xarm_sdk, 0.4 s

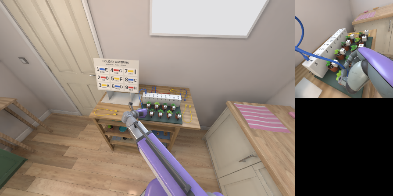R 576 423 1021, 75 35 -56, 35 -93 -11, 0, tips 18 39 103, 19 56 102, 7 35 85, -9 31 77, -18 32 69. Base. Head 18 43. Camera 34 199 1686, 70 23 -68, 31 -95 0
arm.set_servo_cartesian([576.2, 423.1, 1021.4, -168.6, -55.3, 11.5])
arm.set_gripper_position(0)
arm.move_thumb(17.6, 39.4, 102.5)
arm.move_index(19.4, 55.9, 102.4)
arm.move_middle(6.7, 35.5, 85.2)
arm.move_ring(-9.0, 31.2, 77.1)
arm.move_little(-18.4, 32.1, 69.2)
base.move(0.0, 0.0, 0.0)
head.move(18.3, 42.6)

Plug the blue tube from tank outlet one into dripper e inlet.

arm.set_servo_cartesian([575.6, 422.7, 1015.1, -168.6, -55.3, 11.5])
arm.move_thumb(18.1, 42.7, 101.8)
arm.move_index(20.1, 51.8, 100.8)
arm.move_middle(6.7, 32.6, 78.4)
arm.move_ring(-8.2, 29.6, 70.7)
arm.move_little(-15.8, 30.8, 62.4)
